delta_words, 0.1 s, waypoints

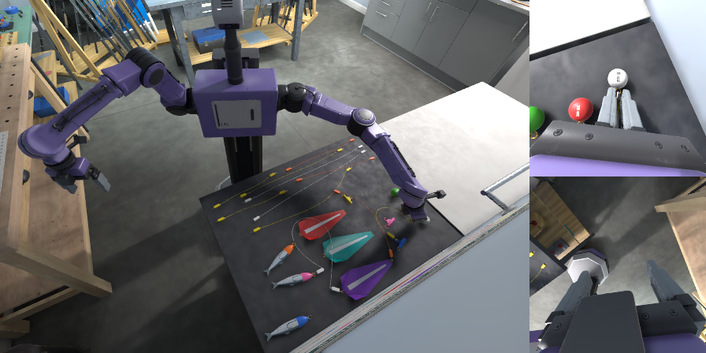R -557 661 437, 0 100 0, -100 0 -6, 94. L 626 899 452, 53 85 -4, -7 0 -100, 11. Base. Camera 934, 0 81 59, 100 -1 0

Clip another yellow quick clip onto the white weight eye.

R right 0 L left 1 down 2 away 3 tipaway 0 close 11 B500500500
